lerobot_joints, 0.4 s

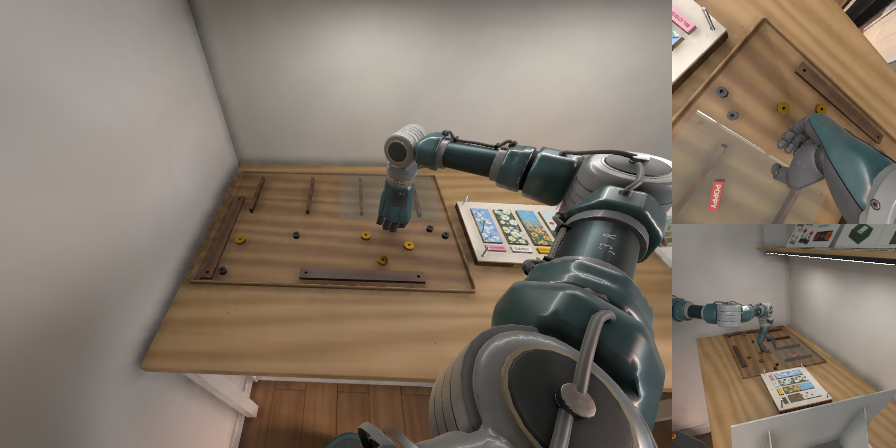R joints 89 87 -99 97 90 -82 -129, 424 -499 59, 43 -37 -82, -62 54 -57, 24, tips 15 28 124, 21 66 125, 4 66 125, -13 67 122, -28 69 109. Torso joints 638. Base. Head -38 46. Camera 115 -55 560, 55 -42 -72, -61 -79 0
{"j1.pos": 89.5, "j2.pos": 86.8, "j3.pos": -99.2, "j4.pos": 97.1, "j5.pos": 90.1, "j6.pos": -81.6, "j7.pos": -129.0, "grip.pos": 25, "thumb_x.pos": 15.1, "thumb_y.pos": 27.6, "thumb_z.pos": 124.0, "index_x.pos": 21.1, "index_y.pos": 66.4, "index_z.pos": 125.4, "middle_x.pos": 3.8, "middle_y.pos": 66.3, "middle_z.pos": 125.4, "ring_x.pos": -12.5, "ring_y.pos": 66.7, "ring_z.pos": 121.9, "little_x.pos": -27.7, "little_y.pos": 69.2, "little_z.pos": 109.3, "t1.pos": 638.0, "forward.pos": 0.0, "left.pos": 0.0, "turn_left.pos": 0.0, "pan.pos": -37.9, "tilt.pos": 46.1}

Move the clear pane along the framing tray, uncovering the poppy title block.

{"j1.pos": 86.9, "j2.pos": 84.6, "j3.pos": -100.4, "j4.pos": 93.4, "j5.pos": 90.3, "j6.pos": -77.9, "j7.pos": -131.0, "grip.pos": 24, "thumb_x.pos": 14.7, "thumb_y.pos": 27.3, "thumb_z.pos": 124.2, "index_x.pos": 21.1, "index_y.pos": 66.1, "index_z.pos": 125.4, "middle_x.pos": 3.7, "middle_y.pos": 66.0, "middle_z.pos": 125.3, "ring_x.pos": -12.5, "ring_y.pos": 66.6, "ring_z.pos": 121.9, "little_x.pos": -27.6, "little_y.pos": 69.0, "little_z.pos": 109.3, "t1.pos": 638.0, "forward.pos": 0.0, "left.pos": 0.1, "turn_left.pos": 0.0, "pan.pos": -37.9, "tilt.pos": 46.1}
